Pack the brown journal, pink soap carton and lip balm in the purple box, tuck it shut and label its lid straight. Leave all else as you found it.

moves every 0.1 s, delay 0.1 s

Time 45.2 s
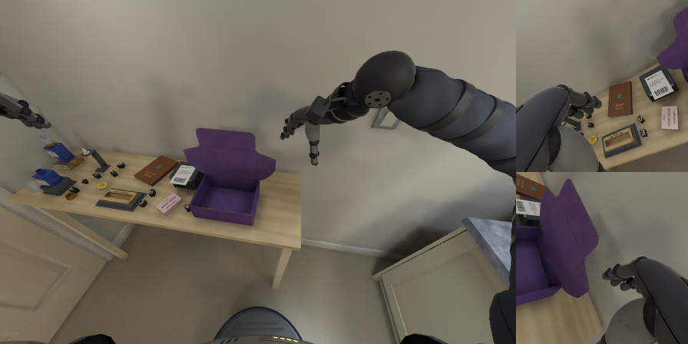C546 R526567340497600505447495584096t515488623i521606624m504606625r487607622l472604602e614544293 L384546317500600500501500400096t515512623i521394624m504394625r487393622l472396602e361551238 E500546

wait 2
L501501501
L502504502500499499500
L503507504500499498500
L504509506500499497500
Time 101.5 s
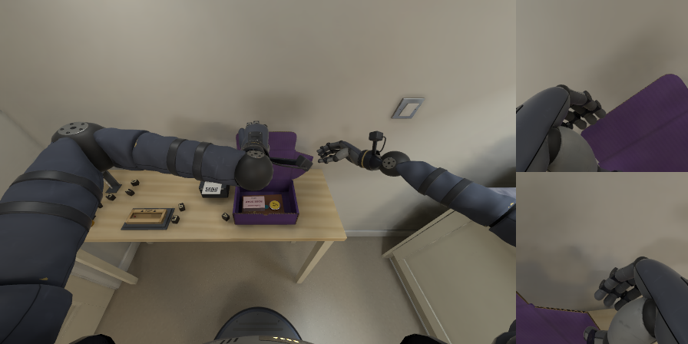C546 R559604375417553517520498598034t515523624i521571626m504571625r488572622l473574609e628569271 L501576358500578563501563422068t515495625i521412626m504412625r487412622l473411609e420547314 E500546

L500497535512500500500
L499501518506500500500
hold
hold
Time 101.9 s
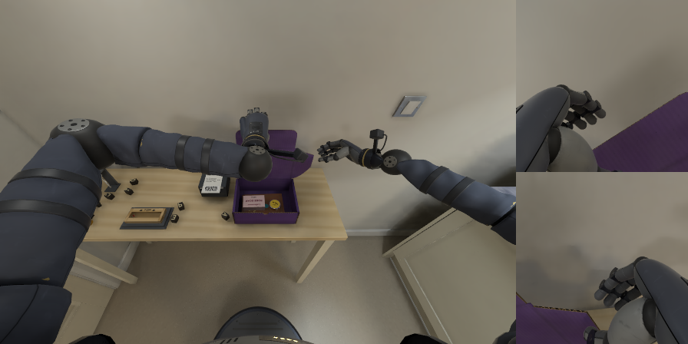C546 R559603374417553517520498598034t515523624i521571626m504571625r488572622l473574609e628569270 L501575367499570571501571430068t515495625i521412626m504412625r487412622l473411609e421547313 E500546

hold
hold
R499497487499498496500 L500497482493500500500t500505500i500495500m500494500r500494500l499494498
R498494473499497491500 L500497465487499500500t500508500i500491500m500491500r500491500l499492497
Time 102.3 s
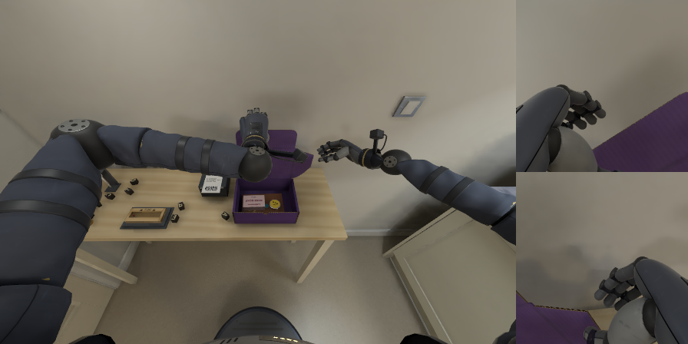C546 R559603372418555516518499598034t515523624i521571626m504571625r488572622l473574609e629568269 L501575364499573569501569427069t515495625i521411626m504411625r487411622l473410609e420547313 E500546

R496495468499497489500 L499510467485499500500t500508500l499492497e501500500
R492501472499497489500e506489489 L499528480484499500500l500496498e500510500
R487510480499497489500 L498542493483499500500e498519500
R482518487499497490500 L498550501483500499500e497523499
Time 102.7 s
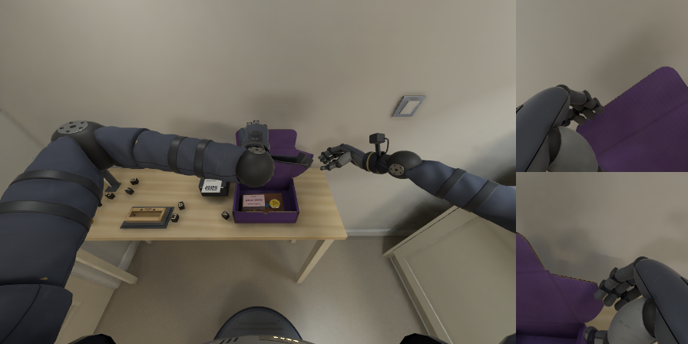C546 R556604361428568513514496599034t515523624i521571626m504571625r488572622l473574609e632563265 L500585355499586550502550414085t515503625i521403626m504404625r487403622l472403606e420551314 E500546

R479524490499497490500 L498554503484500499500e497525498
R478523490499496489500 L498551501484499500500e498523498
R478523488499496489500 L498551499484499500500e499522498
R478523488499497490500 L499551499484500499500e501521498
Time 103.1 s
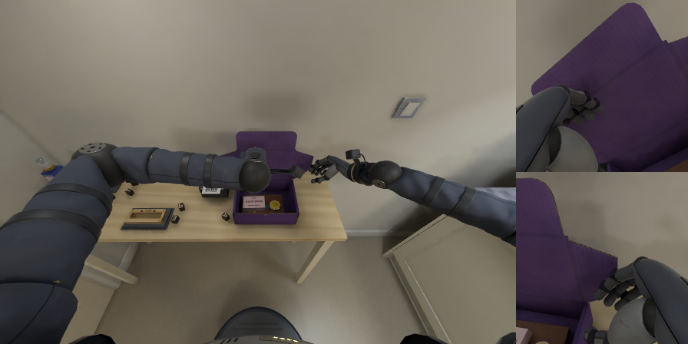C546 R548615356438578508508496600034t515523624i521571626m504571625r488572622l473574609e630567269 L500609354499596528503528404085t515504625i521403626m504404625r487403622l472402606e420561313 E500546

R479524489499497490500 L499551501484500499500e501522497
R478524490499497489500 L498551502485499500500e503521497
R477524489499497489500 L498550501487499500500e503522496
R479523489499497490500 L498546500490500499500e504521496
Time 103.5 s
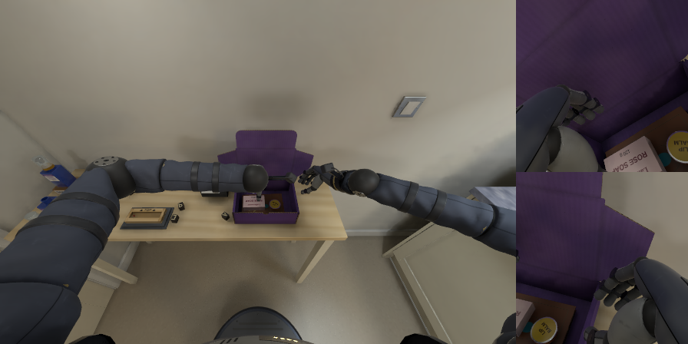C546 R538627350453588504503497600034t515523624i521571626m504571625r488572622l473574609e625573275 L499633353500600504504504400085t515504625i521403626m504404625r487403622l472402606e421570311 E500546

R485519492500498492500 L499542500495500499500e504519496
R490514495500499495500 L500538499
R495511497 L501531499500500500500
R499509499 L500525500
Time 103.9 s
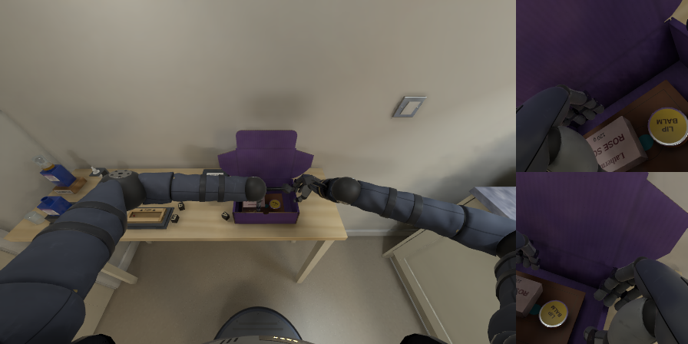C546 R534632349458591503501497600034t515523624i521571626m504571625r488572622l473574609e621577279 L499647353500600501504501400085t515504625i521403626m504404625r487403622l472402606e423578310 E500546

R501508500 L499518500
R500507500 L500513499
L500506500
R500503499
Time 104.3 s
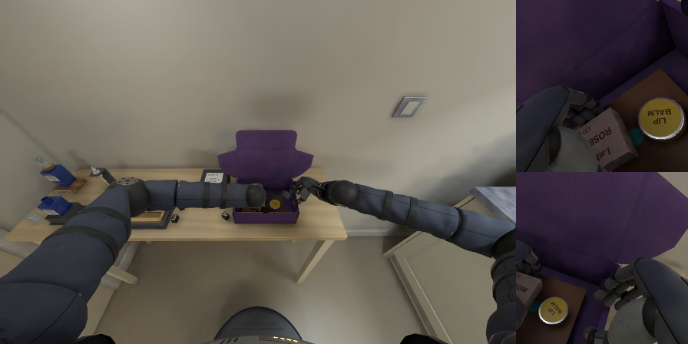C546 R534634349458591504501496600034t515523624i521571626m504571625r488572622l473574609e621578279 L499652354500600502504502400085t514504625i521403626m504404625r487403622l472402606e424581309 E500546

Lt501499500
R500503500m499500500
Lm501499501
L500504502500501500500
Rm499500501 L500504504m501498501
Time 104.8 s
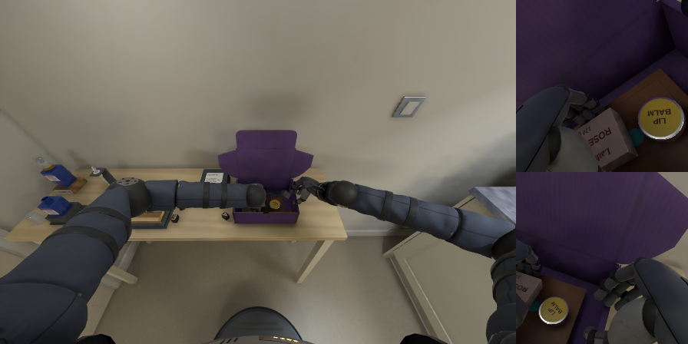C546 R534634349458591504501496600034t515523624i521571626m504571625r488572622l473574609e621578279 L499652354500600502504502400086t515504624i521403626m504404625r487403622l472402606e424581309 E500546

L500504506499502500500t501498500
Rm500500501 L500504508499502500500t501497500m501496500
L500504508499502500500
Rm500500501 L500503506500502500500t501495501m500500499
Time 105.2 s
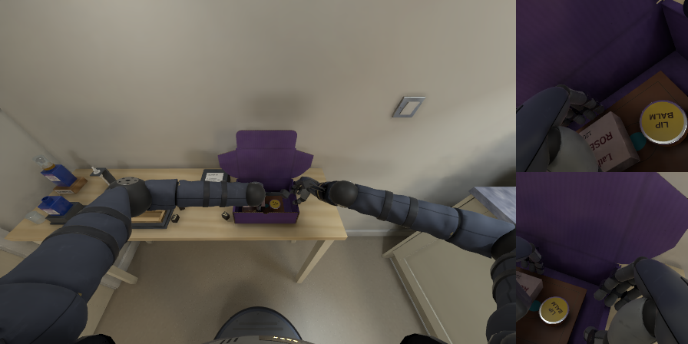C546 R534634349458591504501496600034t515523624i521571626m504571625r488572622l473574609e621578279 L499652356500600501501501400090t515507623i521403626m505402626r487403622l472402606e424581309 E500546

L500502504t500493501
L499502503t500492501m499501500
hold
Lt500492502
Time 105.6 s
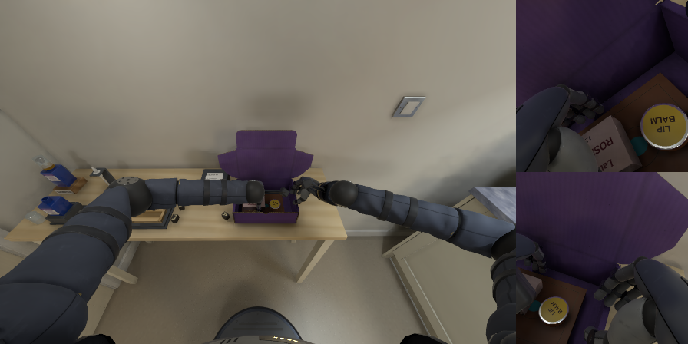C546 R534634349458591504501496600034t515523624i521571626m504571625r488572622l473574609e621578279 L499652357501600501500501400088t515506624i521403626m504403625r487403622l472402606e424581310 E500546

L499500501t500489501i500503500m500504500r500503500l500507503
L497490497t500491501i500504500m500505500r500504500e495491502
L494477494501499501500t500494500i500504500m500505500
L490463493502495501500t500504500i500504500m500505500r500504500
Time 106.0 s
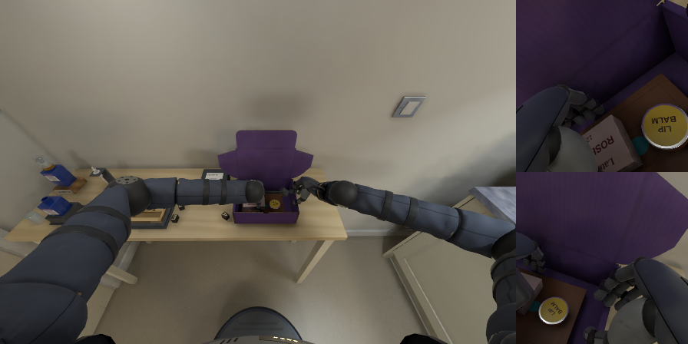C546 R534634349458591504501496600033t515523624i521571626m504570625r488572622l473574609e621578278 L498649356500600501500501400076t516498625i521407626m504407625r487406622l472408608e422578310 E500546

L486459493503490500500i500504500m500504500r500504500
Rm500502501 L484465495503486501500t500499500i500499500m501500500r500504500e493485502
L483475496503484502500t500490500i500501500m500499500
L484487496502483503500t500498500i500502500m500501500
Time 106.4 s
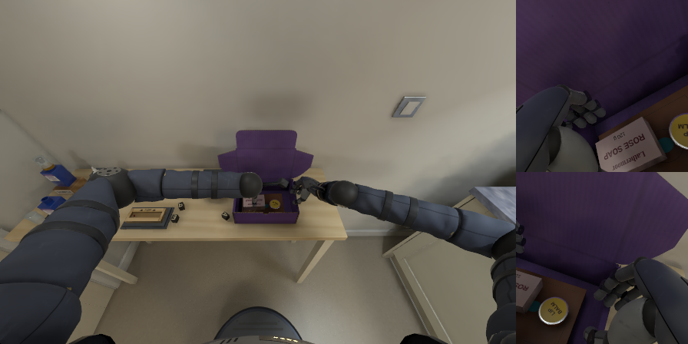C546 R535634349458591504501496600034t515523624i521571626m504571625r488572622l473574609e621578279 L492634354499600506516506401075t515500625i521409626m504410625r488411622l472409609e419572311 E500546

L483495496502482503500t499500500i500499500m500501500
L483499496502482504500t500492500i500504500m500505500
Rm499502501 L483499496502482504500t500498500i500501500m500501500
L483500496502482504500t500494500i500503500m500502500e505503501
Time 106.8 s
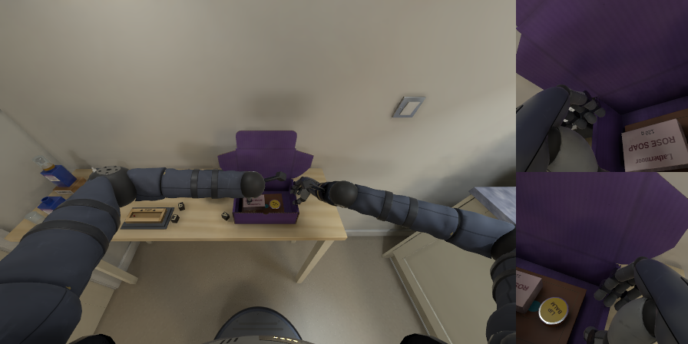C546 R534635349458591504501496600033t515523624i521571626m504571625r488572622l473574609e621578279 L484632351492599508544511411064t515492625i521412626m504413625r488411622l472409609e420574311 E500546

L483500496502483503500t500503500i500499500m500499500e505502501
L483500496502483503500e505502501
Rm500502502 L484502496501484503500e506499502
L488511498501488503500e506499502
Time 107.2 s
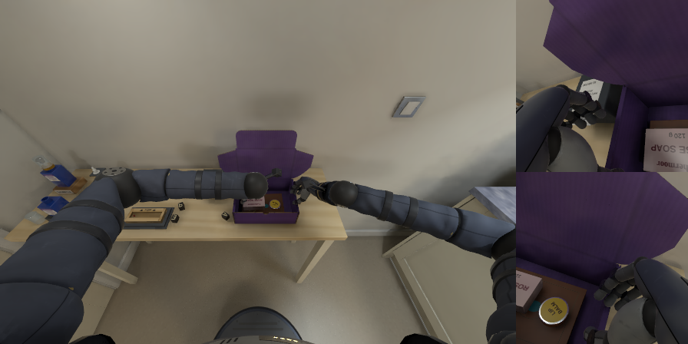C546 R534634349458591504501496600034t515523624i521571626m504571625r488572622l473574609e621578279 L477631350486599508562515423067t515494625i521411626m504412625r488411622l472409609e422574311 E500546

Rm500503502 L491520500501492502500e506504500
L494530499e504512497
L496533500e503515496
L497530500
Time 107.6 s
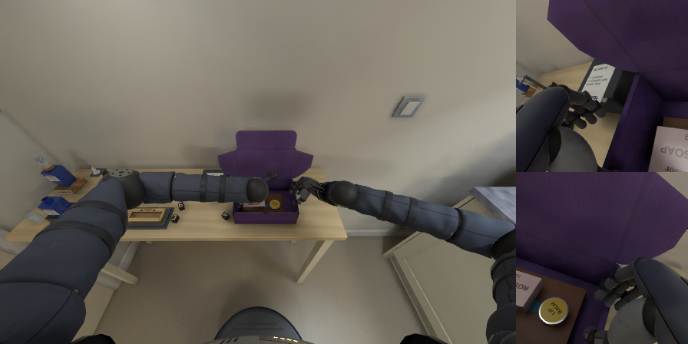C546 R534634349458591504501496600034t515523624i521571626m504571626r488572622l473574609e621578279 L473641349483598508569517430068t515494625i521411626m504412625r488411622l472409609e424578310 E500546

L498523501
Rm499503501 L499517500500500500500
L500513500
L500511500
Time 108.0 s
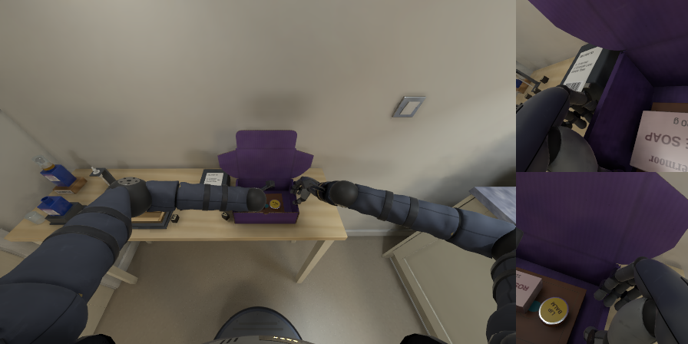C546 R534634349458591504501496600034t515523624i521571626m504571625r488572622l473574609e621578279 L473650349483598508569517430068t515494625i521411626m504412625r488411622l472409609e425582309 E500546

L500509501
Rm500503501 L500506501
hold
hold
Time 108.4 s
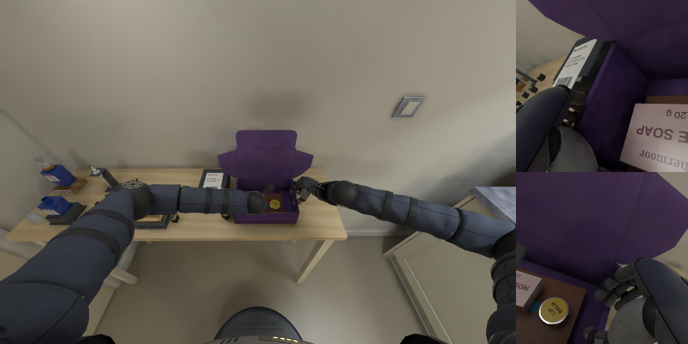C546 R534634349458591504501496600034t515523624i521571626m504571625r488572622l473574609e621578279 L473653349483598508569517430068t515494625i521411626m504412625r488411622l472409609e425584308 E500546

hold
L502500503
L503500505t500501499
L505500506
L506500506
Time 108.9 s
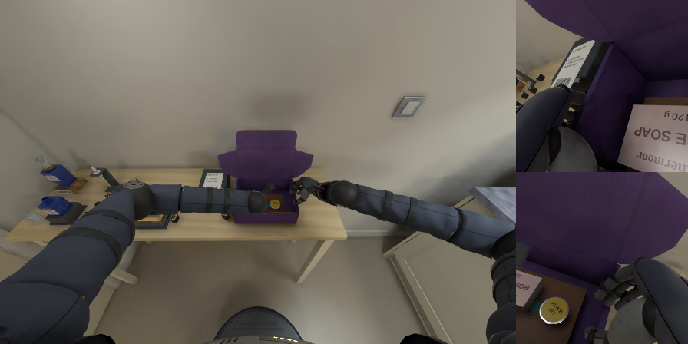C546 R534634349458591504501496600034t515523624i521571626m504571625r488572622l473574609e621578279 L474653350483598508569517430067t513494624i521411626m504412625r488411622l472409609e426584309 E500546

Rm499503501 L507500505t502502500
L507500505t503502500
L506501505
L506501505
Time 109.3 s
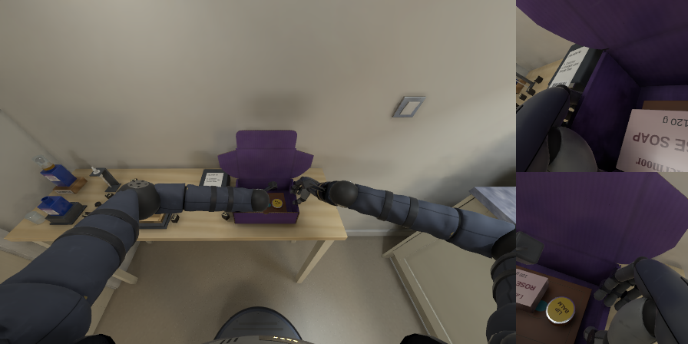C546 R534634349458591504501496600034t515523624i521571626m504572625r488572622l473574609e621578279 L476653352483598508569517430068t513495624i521411626m504412625r488411622l472409609e429584309 E500546

Lt503501501i500501500
Lt503501501
Rm500502502 L503500501t503501501
Lt504501500i501501500
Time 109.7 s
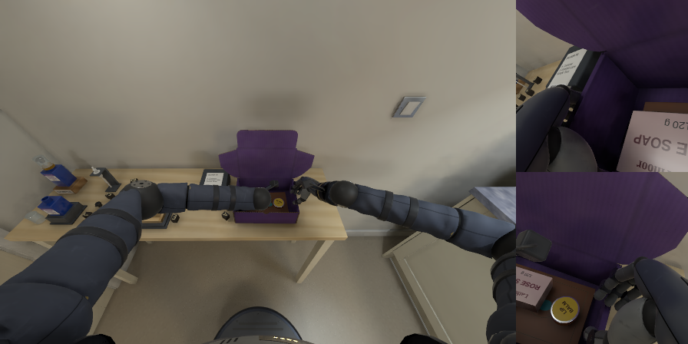C546 R535634349458591504502496600034t515523624i521571626m503572625r488572622l473574609e621578279 L477653353483598508569517430069t514495625i520411626m504412625r488411622l472409609e430584309 E500546

R501502500 L502500501
R503492500m501503502 L498495498e497494502
R506480501499500502500 L494487496
R511471504500501504500m500499499 L494475496t500500499
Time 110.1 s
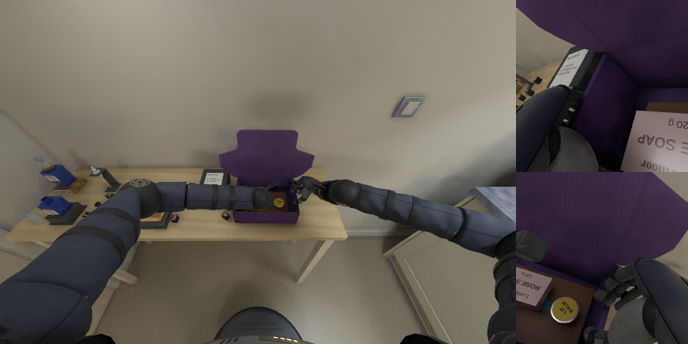C546 R536630349457590504502497600035t515523624i521571626m504574627r488572622l473574609e622576277 L476651352483598508569517430069t518496625i521412626m504412625r488411622l472409609e428582309 E500546

R515469505500501506500 L497464497t498499500
R518469506500502508500m500498498 L499456498t497499500e493478506
R519470507501503509500m500499499 L500454499501502501500e493468508
R519470508501503509500 L501453499505507502500e495454510
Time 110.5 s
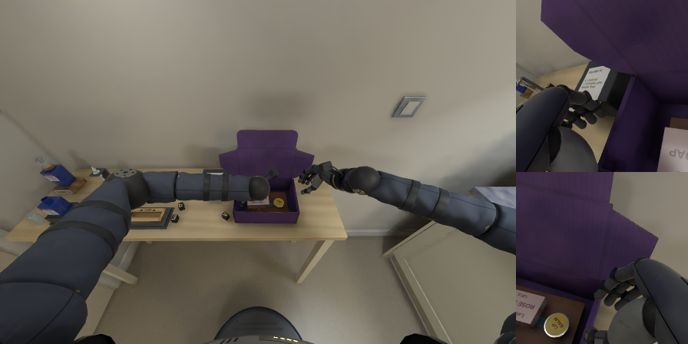C546 R543616352447584506506496600034t515523624i521571626m504572625r488572622l473574609e628569272 L475631352483598510567519428068t515495624i521412626m504412625r488411622l472409609e424572312 E500546

R519470508501502509500 L500452498509511503500e496442509
R519470507501502508500 L499451497510513503500e495438505
R518470507501502508500 L499451497511514503500e494442499
R518470507501502509500e507487489 L501453499511515504500e492456497
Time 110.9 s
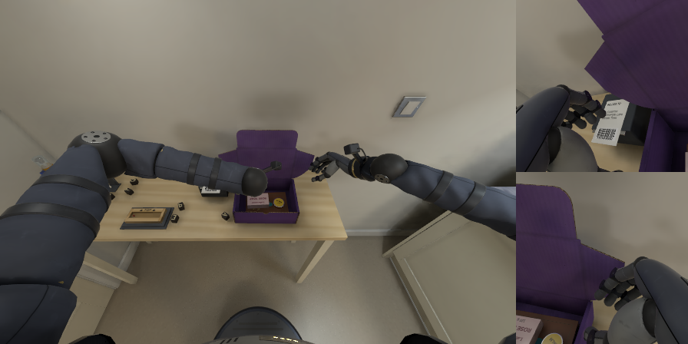C546 R550604355438578509509496600034t515523624i521571626m504572625r488572622l473574609e631563266 L475612352482595527553532422068t515495624i521412626m504412625r488411622l472409609e422547314 E500546

R518473508500503509500 L504455501511515504500e491467494
R517476510501503508500 L510457505511515503500e495471494
R514483511501502508500 L515463508511515503500
R512492514500502509500 L522466513512514503500
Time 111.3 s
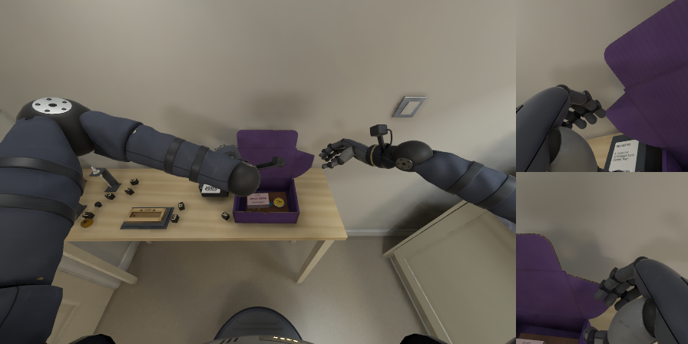C546 R557593359429570512513496599034t515523624i521571626m504572625r488572622l473574609e633560263 L479594354485588546533548418068t515495624i521412626m504412625r488411622l472409609e419534312 E500546

R509502517500503509500 L527470517512514503500
R505513520501503509500 L531474520512515504500e513485500
R503519523501503508500 L533475521512515504500e511491501
R501524524501503508500 L534476521511515503500
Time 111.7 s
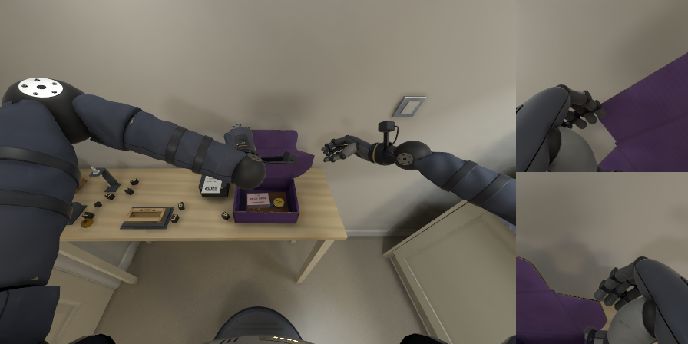C546 R559597368421560515517498598034t515523624i521571626m504572625r488572622l473574609e631563266 L492581363492578563512563423068t515495624i521412626m504412625r487411622l472409609e424529312 E500546

R501524523501503508500 L531477520511514502500
R501516515 L519485513507509501500
R500506505500501502500 L507495505503504500500
hold
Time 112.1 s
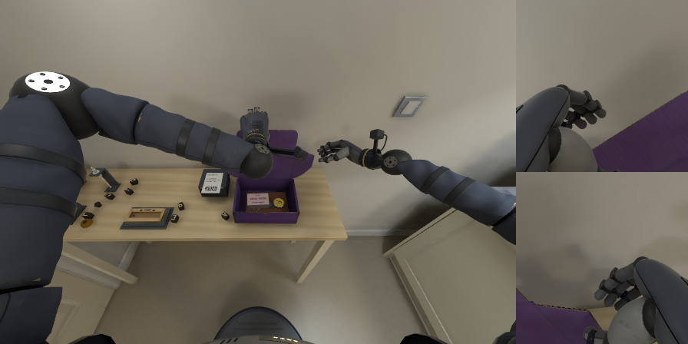C546 R559604374417553517520499598034t515523624i521571626m504572625r488572622l473574609e628569270 L501575369500571571500571429068t515495624i521412626m504412625r487411622l472409609e426528311 E500546

hold
L499500499
hold
L500506506t500492500i500508500m500508500r500508500l500506501
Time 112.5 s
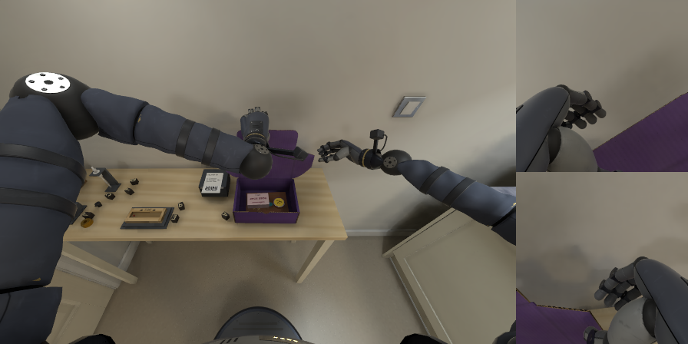C546 R559603374417553518520499598034t515523624i521571626m504572625r488572622l473574609e629569270 L501575369500571571500571429068t515495624i521412626m504412625r488411622l472410609e426528312 E500546

L501515515t500497500i500501500m500501500r500506500e504507503
R500500500 L501519520500501500500t500490500i499504500m500502500r500506500l500505500
L501518520t500496500i500505500m500505500r500504500l500504500
L500513514t500496500i500504500m500505500r500505500l500504500
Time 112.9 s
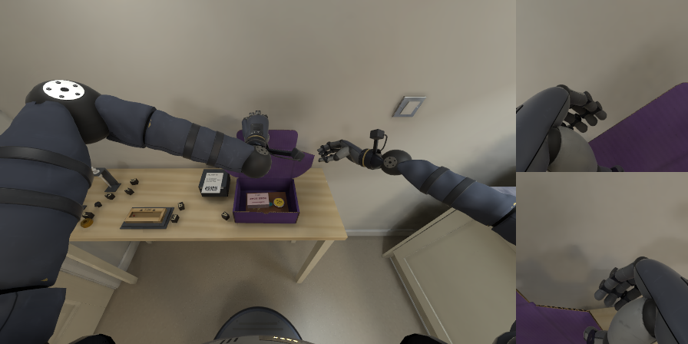C546 R559603374417553518520499598034t515523624i521571626m504572625r488572622l473574609e629569270 L502582376500571571500571429055t515487624i521417626m504416625r488418622l473416609e428532313 E500546

L500506506t500497500i500505500m500505500l500504500
Lt500497500i500502500m500501500
Lt501488498i500506499m500503499
Lt500498500i500502500m500501500
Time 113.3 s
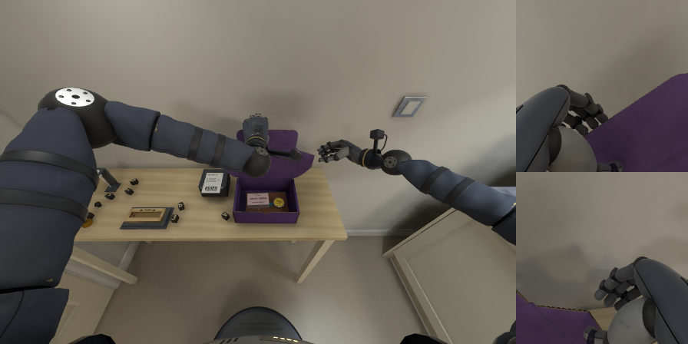C546 R559603374417553518520499598034t515523624i521571626m504572625r488572622l473574609e629569270 L502583377501571571500571429046t515482624i521422625m504421625r488422622l473420609e428534314 E500546

Lt500491498i500506499m500504499
Lt499500501i500503500m500503500r500505500l500503500
Lt500498500i500505500m500505500l500504500
Lt500499501i500504501m500504501r500506500l500504500
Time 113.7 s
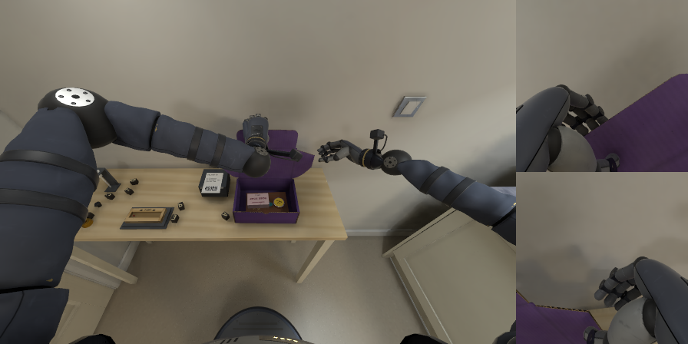C546 R559603374417553518520499598034t515523624i521571626m504572625r488572622l473574609e629569270 L502583377501571571500571429036t515477624i521428625m504425625r488426622l473423609e428534314 E500546

Lt500497500i500504500m500504500r500506500l500504500
Li500505500m500505500r500506500l500504500
Lt500497500i500506500m500505500r500506500l500504500
Lt500497500m500505500r500506500l500505500
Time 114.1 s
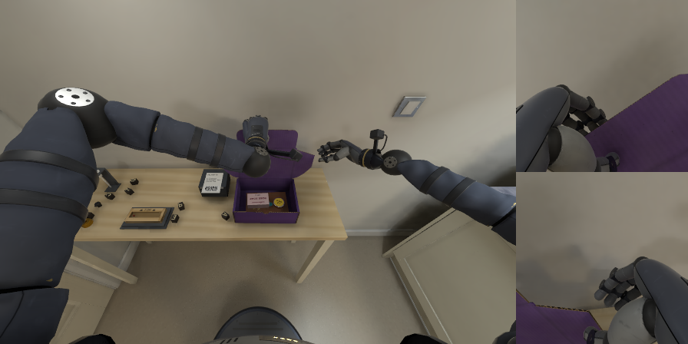C546 R559603374417553518520499598034t515523624i521571626m504572625r488572622l473574609e629569270 L502583377501571571500571429026t515474624i521434626m504431625r488433622l473428609e428534314 E500546

Li500505500m500505500r500506500l500505500
Lt500497500i500506500m500505500r500506500l500505500
Lt500497500i500506500m500505500r500506499l500505500
Lt500497500i500506500m500505500r500506499l500505500
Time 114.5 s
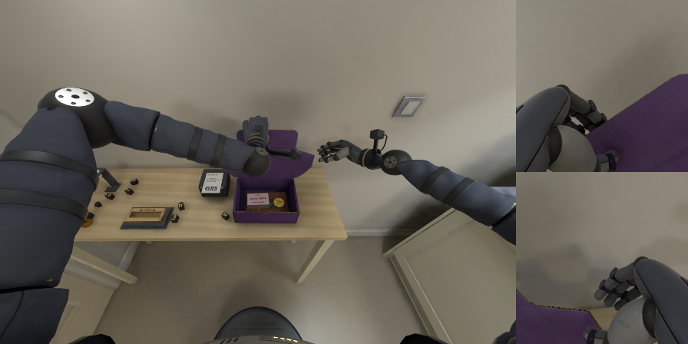C546 R559603374417553518520499598034t515523624i521571626m504572625r488572622l473574609e629569270 L502583377501571571500571429017t515471624i521441626m504437625r488441622l473434609e428534314 E500546

Lt500496500i500506500m500505500r500506500l500503500
Lt500501500i500503500m500505500l500499500
Li500501499m500505500r500505500
Lm500505500
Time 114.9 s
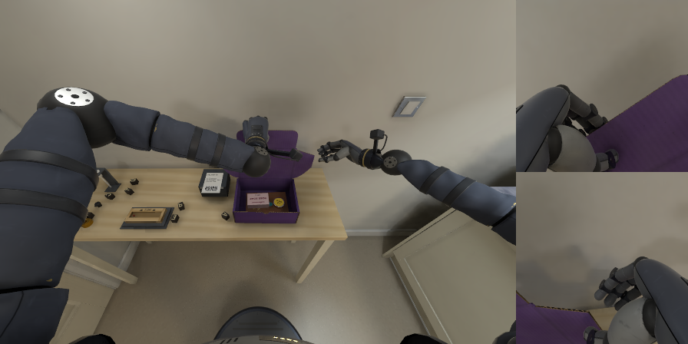C546 R559603374417553518520499598034t515523624i521571626m504572625r488572622l473574609e629569270 L502583377501571571500571429014t515472624i521443626m504443625r488446622l473434609e428534314 E500546

Lm500505500
Lm500505500r500501500
Lt500494499i500502499m500500499l500501500
Lt501484496i499507498m500501498r500503499
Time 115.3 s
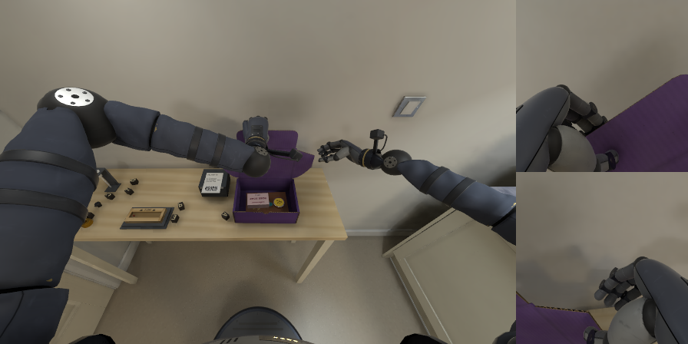C546 R559603374417553518520499598034t515523624i521571626m504572625r488572622l473574609e629569270 L502583377501571571500571429011t515472624i521444625m504448625r487447622l472434609e428534314 E500546

Lt502475492i499512496m500503497r501504498l500502500
Lt502476491i499512495r501505498
Lt502478492i499512495m500505498r501506497l500502499
Lm500505498l500502499
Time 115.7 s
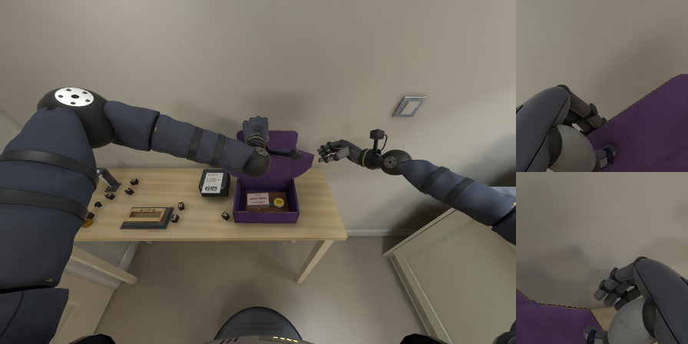C546 R559603374417553518520499598034t515523624i521571626m504572625r488572622l473574609e629569270 L502583377501571570500570429003t515466623i520447624m504448624r488448622l472436609e428534314 E500546

hold
L500500500t503479492i500509497
L500500499
L500501497
